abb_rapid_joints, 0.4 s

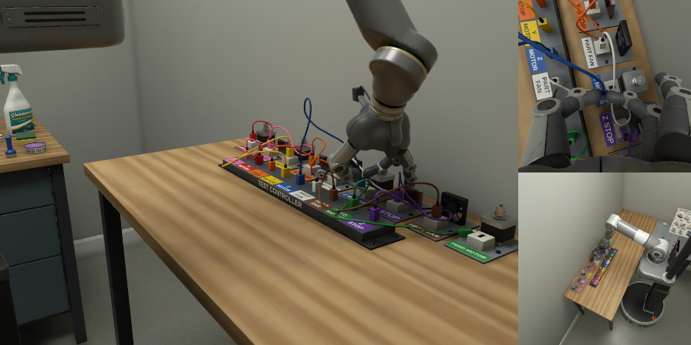R joints 5 69 -27 95 -78 -65 130, 609 -113 54, 23 46 -86, 93 -38 5, 8, tips 0 -18 159, 30 94 176, 0 13 161, -30 94 177. Torso joints 977. Base. Camera -124 -749 378, 57 76 -31, 80 -60 -1
MoveAbsJ [5.2,69.0,-26.8,95.1,-78.0,-64.9,130.0], vmax, fine, tool0;
g_MoveTo 7.8;
Set_thumb [0.0,-17.7,159.3];
Set_index [30.3,94.1,176.1];
Set_middle [0.0,13.3,160.9];
Set_ring [-30.3,94.3,176.8];
Set_torso [977.3];
Set_base [0.0,0.0,0.0];

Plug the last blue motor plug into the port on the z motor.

MoveAbsJ [4.4,69.6,-26.4,95.7,-77.1,-63.3,129.1], vmax, fine, tool0;
g_MoveTo 0.0;
Set_thumb [0.0,-6.6,152.4];
Set_index [30.3,93.6,176.1];
Set_middle [0.0,-3.6,151.1];
Set_ring [-30.3,93.4,176.8];
